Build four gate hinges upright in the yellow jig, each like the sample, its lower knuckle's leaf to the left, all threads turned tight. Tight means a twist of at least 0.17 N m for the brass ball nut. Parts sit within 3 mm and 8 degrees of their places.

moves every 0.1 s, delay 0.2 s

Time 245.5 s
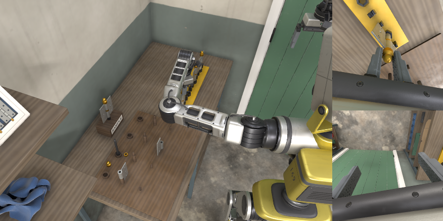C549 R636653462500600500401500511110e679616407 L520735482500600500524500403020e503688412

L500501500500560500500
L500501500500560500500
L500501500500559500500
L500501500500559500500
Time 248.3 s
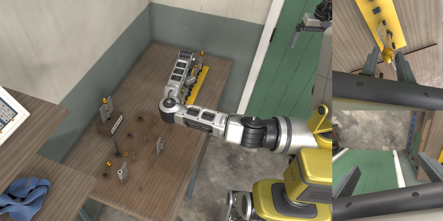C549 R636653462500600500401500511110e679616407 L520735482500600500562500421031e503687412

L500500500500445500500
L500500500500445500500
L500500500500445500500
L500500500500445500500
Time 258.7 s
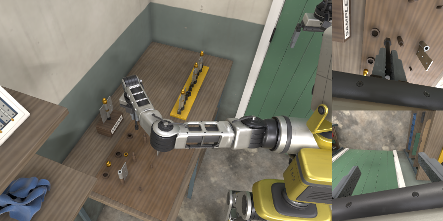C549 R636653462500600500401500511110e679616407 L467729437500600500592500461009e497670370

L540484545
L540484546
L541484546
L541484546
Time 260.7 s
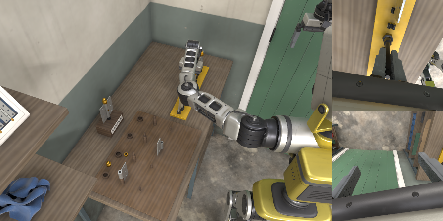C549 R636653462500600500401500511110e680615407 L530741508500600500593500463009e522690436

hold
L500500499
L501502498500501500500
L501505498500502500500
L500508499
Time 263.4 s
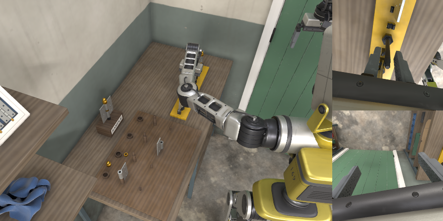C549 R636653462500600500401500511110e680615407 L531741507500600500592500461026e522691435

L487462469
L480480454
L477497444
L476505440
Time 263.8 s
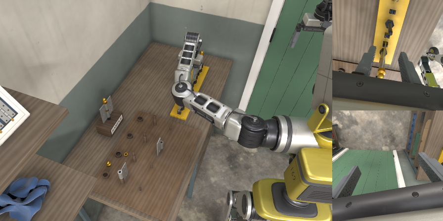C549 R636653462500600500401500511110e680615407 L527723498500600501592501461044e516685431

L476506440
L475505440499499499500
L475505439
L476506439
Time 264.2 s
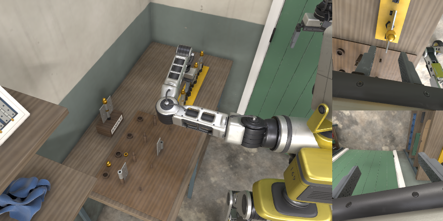C549 R636653462500600500401500511110e680615407 L516725473500600501592501462044e501682407

L476506440e498475437
L475505440e505477438
L475504440e511479439
L476505440e516482441
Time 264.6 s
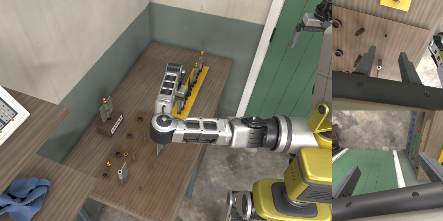C549 R636653462500600500401500511110e680615407 L505727447500600501593500462044e496672379

L477507442e519487447
L480516451e518493458
L484526462
L490526478
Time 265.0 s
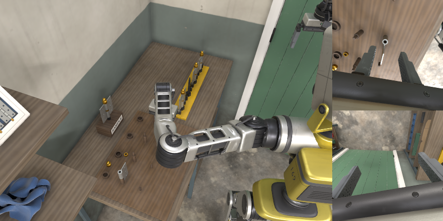C549 R636653462500600500401500511110e680615407 L495730422500600501593500462044e502665353

L496520491
L499511498
L500504500
hold
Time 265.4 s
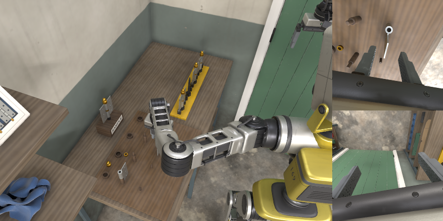C549 R636653462500600500401500511110e680615407 L492740414501600500593499462044e506664346

hold
L499515501500500501500
L498529502
L498532502e493509511
L500525501
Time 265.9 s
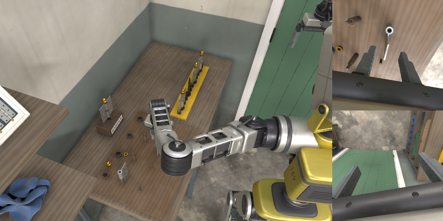C549 R636653462500600500401500511110e680615407 L491744414500600500593500462044e504665348

L500514500
hold
hold
L500500500500500500460
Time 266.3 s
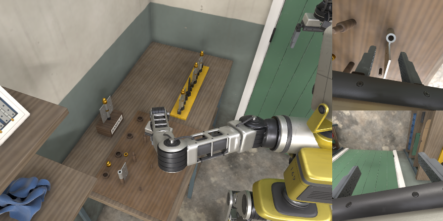C549 R636653462500600500401500511110e680615407 L491753414500600500593500462044e503667350

L500500500500500500460
L500500500500500500471
hold
hold
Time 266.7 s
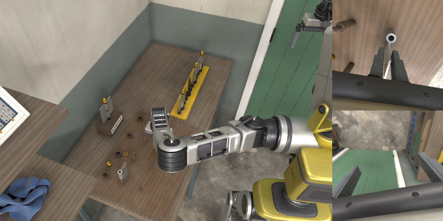C549 R636653462500600500401500511110e680615407 L491753414500600500593500462002e503667350

hold
L500482500
L500463500
L501446500e509492485
L502438503e507494490
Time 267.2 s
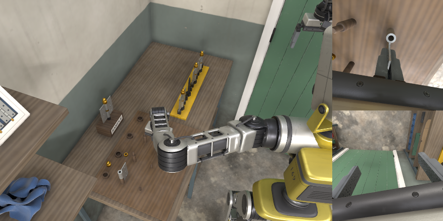C549 R636653462500600500401500511110e680615407 L491751414500600500593500462002e504666350

L505437514e500495502
L510442526e492496517
L517457542e483501537
L523473555e478509554
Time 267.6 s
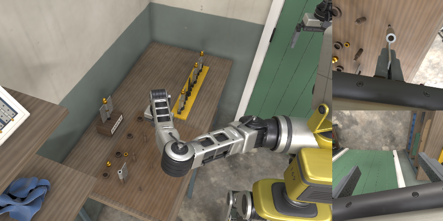C549 R636653462500600500401500511110e680615407 L492726417499600501593501462002e506663346

L526487563
L527495564
L527498564
L526498564
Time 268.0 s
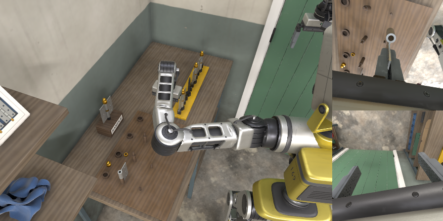C549 R636653462500600500401500511110e680615407 L502712442500600500593500462002e497668374

L526498564
L527499564501499500500
L527498563e528517569
L527499563501500500500e531496561
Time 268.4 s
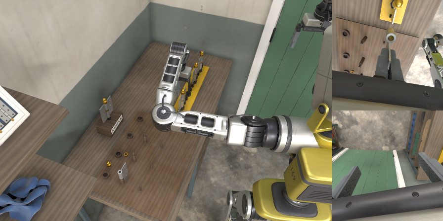C549 R636653462500600500401500511110e680615407 L512711466500600499593500462002e498680399

L524501559e531486550
L520506551e531489542
L512513533
L505517515
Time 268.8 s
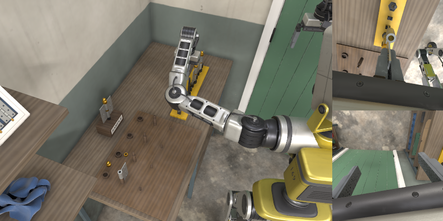C549 R636653462500600500401500511110e680615407 L524712492501600499593499463002e512682426

L499512504
L499504500
hold
hold
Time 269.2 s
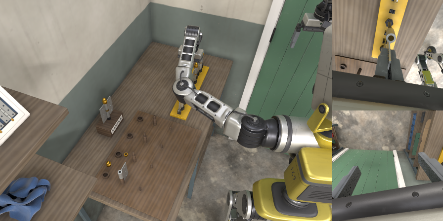C549 R636653462500600500401500511110e680615407 L528717501500600500593500463002e517683433

L500501500
L500504499
L500510499
L500515500
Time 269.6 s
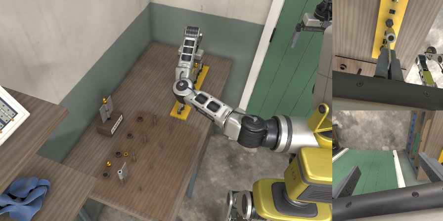C549 R636653462500600500401500511110e680615407 L528718501500600500593500463002e517683432

L500521500
L500527500
L500534500
L500538500
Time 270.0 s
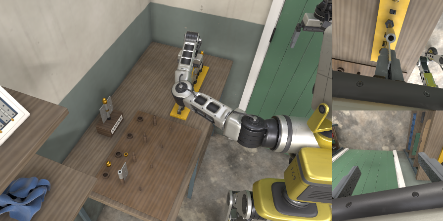C549 R636653462500600500401500511110e680615407 L528726501500600500593500463002e516685431

L500536500
L500531500
L500524500
L500517500
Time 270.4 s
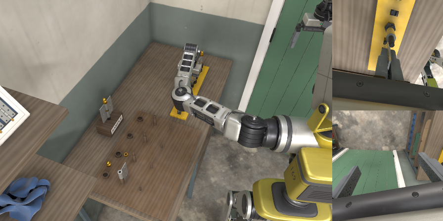C549 R636653462500600500401500511110e680615407 L528741501500600500593500463002e516691430

L500508500
L500502500
hold
hold
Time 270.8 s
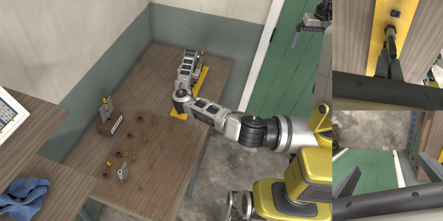C549 R636653462500600500401500511110e680615407 L528747501500600500593500463002e516693429

L500500500
hold
hold
hold
L500500500500500500516
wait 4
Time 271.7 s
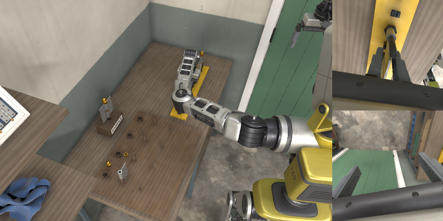C549 R636653462500600500401500511110e680615407 L528747501500600500593500463018e516693429

hold
L500492500
L500482500
L500470500
L499460499500501500525
L493450492500503500500
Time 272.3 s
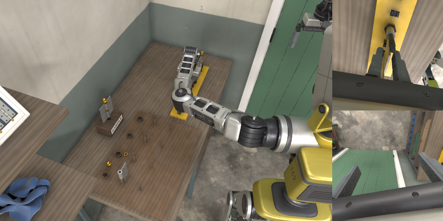C549 R636653462500600500401500511110e680615407 L528742501500600500593500463018e516692429

L485449481499506500500
L473469466500511500500
L463493455500515500500
L457510449499516500500
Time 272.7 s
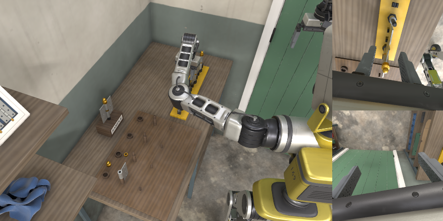C549 R636653462500600500401500511110e680615407 L523722495500600501590500457043e513685427

L458517448499517500500
L459520448500517500500
L459519449500517500500
L458518449499517500500
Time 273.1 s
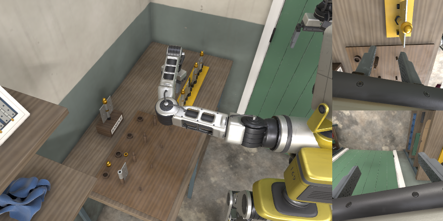C549 R636653462500600500401500511110e680615407 L505726474500600501577500436043e500682405

L458519449499517500500
L458519449500517500500e501479456
L458518449500517500500e503484462
L459518449500517500500e504489468
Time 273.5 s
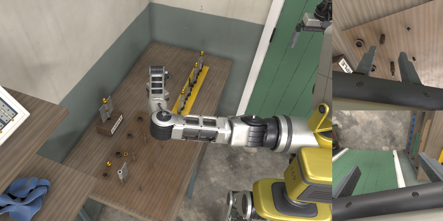C549 R636653462500600500401500511110e680615407 L487735452500600500558500419043e496673383

L459519449500517500500
L459519449500517500500
L459519450499517500500
L462522454499516500500
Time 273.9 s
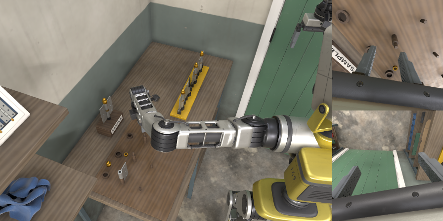C549 R636653462500600500401500511110e680615407 L469743430500600501536501407043e498667368

L468524461500513500500
L480524476500508500500
L492521491500504501500
L499512499
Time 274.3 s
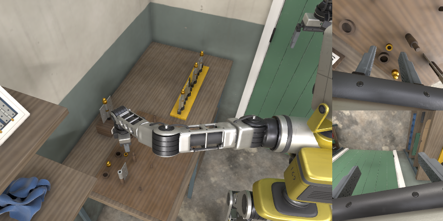C549 R636653462500600500401500511110e680615407 L454752411501600500516500401043e499667363

hold
L500500500
hold
L500502500
L499512500
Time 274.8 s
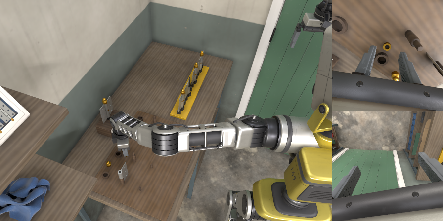C549 R636653462500600500401500511110e680615407 L453757410500600500514500401043e498669364

L497521500500501500500
L498523501e497511509
L499519500e497510508
L500511500e498506505
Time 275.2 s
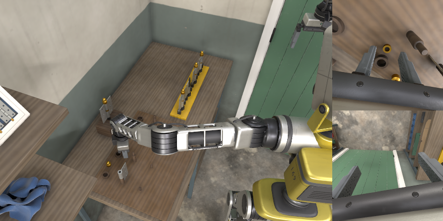C549 R636653462500600500401500511110e680615407 L452762410500600500513500401043e497670367

hold
hold
L500500499499500500460
L500500500500500500460
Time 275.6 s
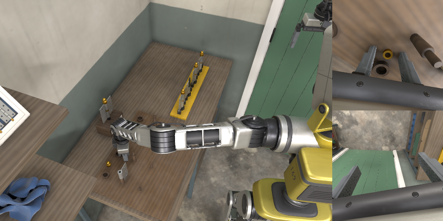C549 R636653462500600500401500511110e680615407 L452767410500600500513500401043e497673369

L500500500500500500475
hold
hold
hold
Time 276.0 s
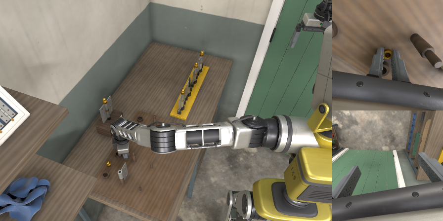C549 R636653462500600500401500511110e680615407 L452767410500600500513500401016e497673369

L500490500
L501478502
L506463507500498500500
L513453516500496500500
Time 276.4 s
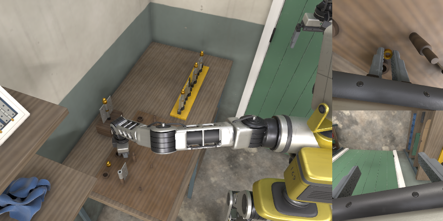C549 R636653462500600500401500511110e680615407 L452764410500600500513500401016e497673368

L524458530500493500500
L534470542500489499500e499495507
L539479549500487499500e497502513
L540482551500487500500e496506518
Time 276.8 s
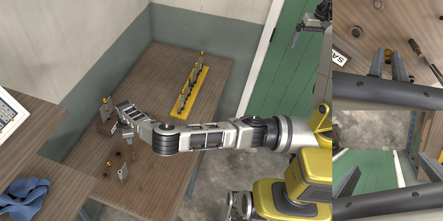C549 R636653462500600500401500511110e680615407 L460747419500600500521500402016e499666364

L540483551500487500500
L540483551500487499500
L540483551500487499500
L540483550500487500500
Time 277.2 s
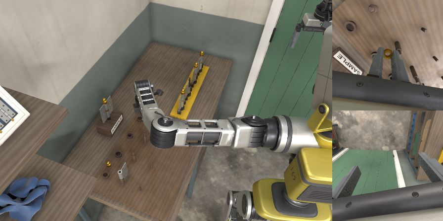C549 R636653462500600500401500511110e680615407 L477738441500600500540500408016e497668372

L540483550501487500500
L540483551501487500500
L540483551500487500500
L540483550500487500500e515517554
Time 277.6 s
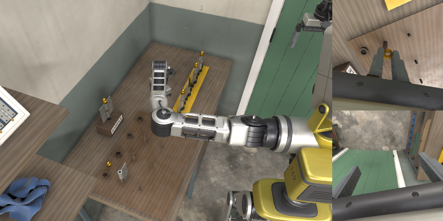C549 R636653462500600500401500511110e680615407 L495731463500600500557500418016e496676388

L539483550500487500500e521510555
L539483550500487501500
L540485551501487501500
L540489550501488500500
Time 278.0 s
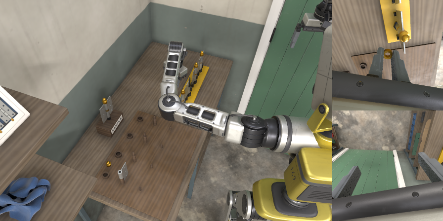C549 R636653462500600500401500511110e680615407 L512723485501600500572499430016e503683412

L534506542501490500500
L525524532501492500500
L513529518500495500500
L505524507
